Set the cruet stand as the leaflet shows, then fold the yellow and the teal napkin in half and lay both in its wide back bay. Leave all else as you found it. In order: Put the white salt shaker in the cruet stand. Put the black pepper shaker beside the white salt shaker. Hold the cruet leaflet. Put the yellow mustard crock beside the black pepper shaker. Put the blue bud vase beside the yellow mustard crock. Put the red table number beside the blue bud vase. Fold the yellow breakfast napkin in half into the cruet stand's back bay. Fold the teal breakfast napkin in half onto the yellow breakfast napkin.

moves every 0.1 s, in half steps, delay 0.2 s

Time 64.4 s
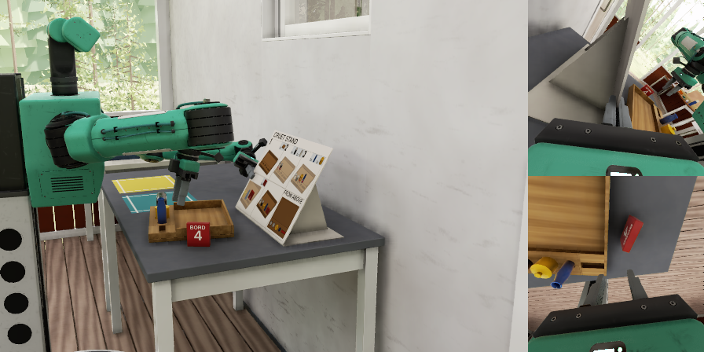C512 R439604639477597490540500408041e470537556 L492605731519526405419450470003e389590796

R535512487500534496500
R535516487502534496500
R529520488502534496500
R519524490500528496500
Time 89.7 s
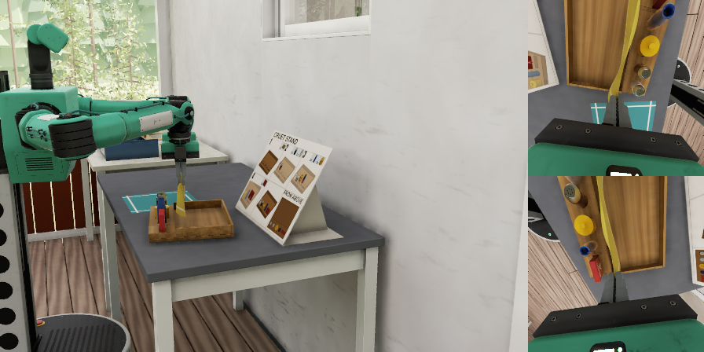C512 R438596658500600500598500518002e384546584 L429596710500600500401500483002e404553800

R530536504e519506513 L529538506
R537534509 L537536509
R537532509 L537534509
R537534507 L535534509e500512494
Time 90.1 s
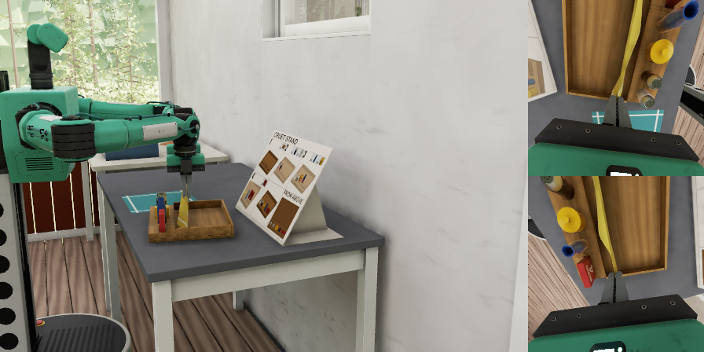C512 R443605657500600500598500518002e385548584 L434605709500600500401500483002e404558797

R537534507 L535534509e500508494
R535534509 L537534509
R535534509 L535536509
R535536507 L533538507
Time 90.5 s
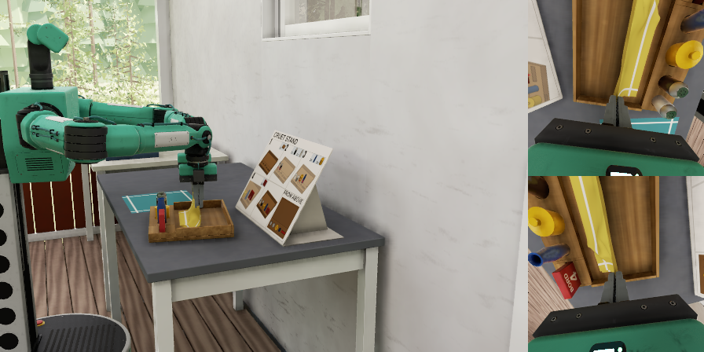C512 R451613659500600500598500518002e391550588 L442613711500600500401500483002e404561796

R533538507 L531538508e497530484
R531538508 L533538507
R531536506 L531538508
R529532506 L527532506
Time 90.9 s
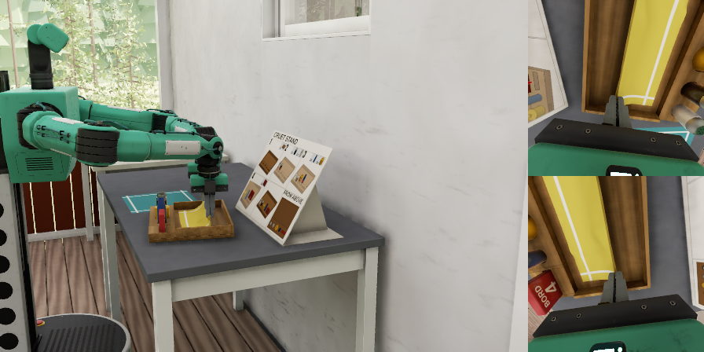C512 R459622660500600500598500518002e396552593 L450622712500600500401500483002e403566793

R522524504 L521524506500500500500
R510512503 L510512505
hold
hold
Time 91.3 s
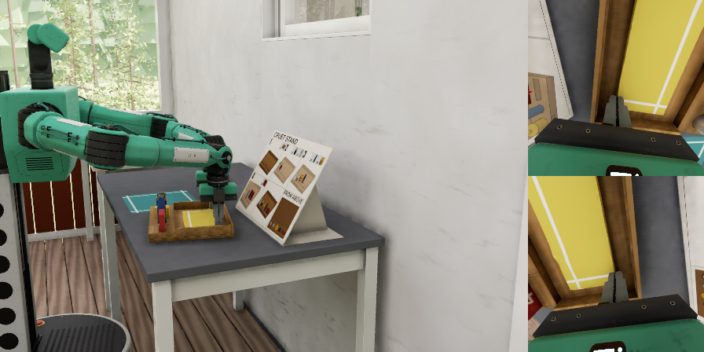C512 R465629661500600500598500518002e400555597 L456629713500600500401500483002e403569790

hold
L498500502
R498498502 L498500504
R498496504 L498500504
L498500504
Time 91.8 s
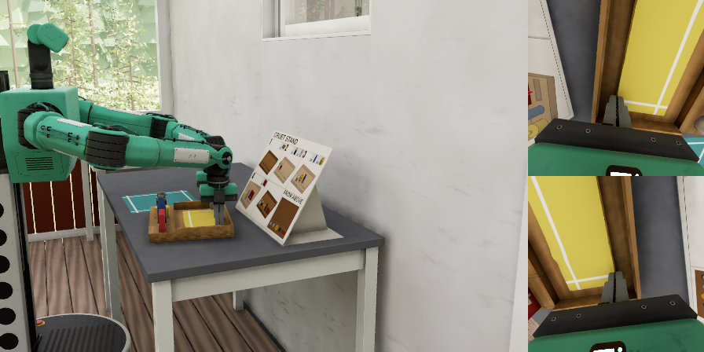C512 R465629661500600500598500518002e401555598 L456629713500600500401500483002e402570790

hold
hold
R498498500500500500516 L496498502500500500516
hold
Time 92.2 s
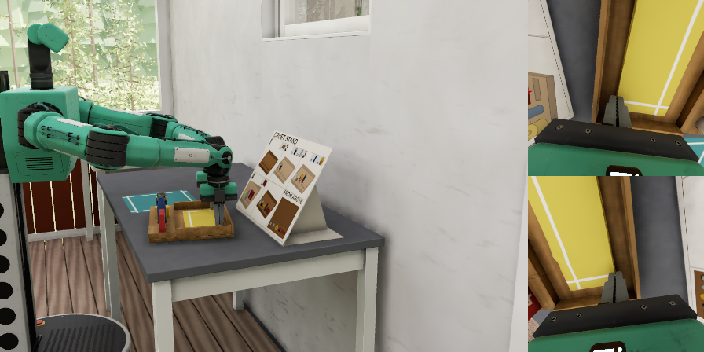C512 R465628662500600500598500518002e401555598 L456629714500600500401500483002e402570790

hold
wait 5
L498496500
hold
hold
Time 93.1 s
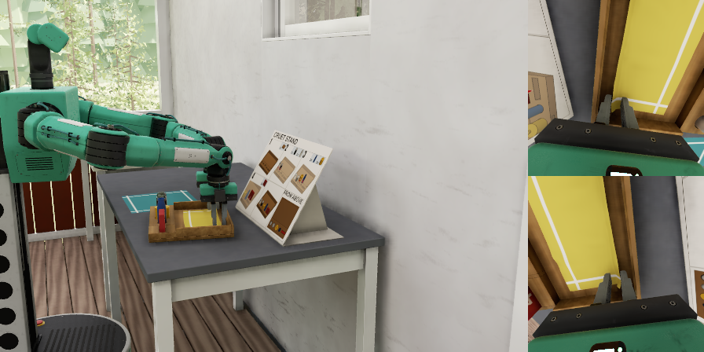C512 R465628662500600500598500518018e401555598 L456629714500600500401500483018e402570790

hold
R496482504500500498522 L496482502500500500522
R495462508 L493462509
R486444527500498500500e506478506 L478444526500498500500
R476436550e515474513 L459440545500496500500
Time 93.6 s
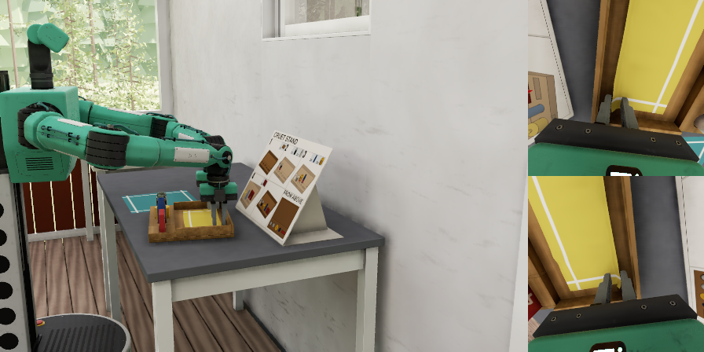C512 R465627662500600500598500518021e401555597 L456627714500600500401500483026e403569790

R468446575500496500500e524482524 L443452565500494500500
R459466591500494500500 L432466578500494500500
R455482598500492500500 L428478582500494500500
R453492598500492500500e540494549 L424490582500492500500e474498600
